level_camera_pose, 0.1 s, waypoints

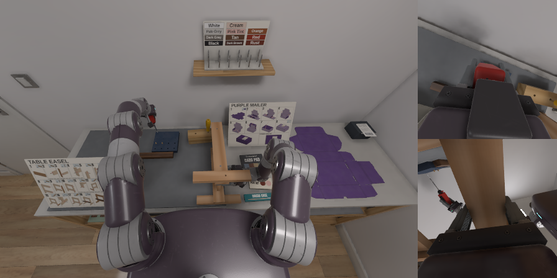R 47 768 340, -100 0 -4, 4 -6 -100, 70. L -358 691 704, -14 82 55, 97 0 24, 46. Base. Head -1 53. Camera 925, 0 80 60, 100 0 0
R512692335400500496504494400070 L411673426486582555597500524046 B500500500 E500500

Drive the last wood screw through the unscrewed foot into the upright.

R512692335400501496504495400060 L413664424486582555597501524036 E502499
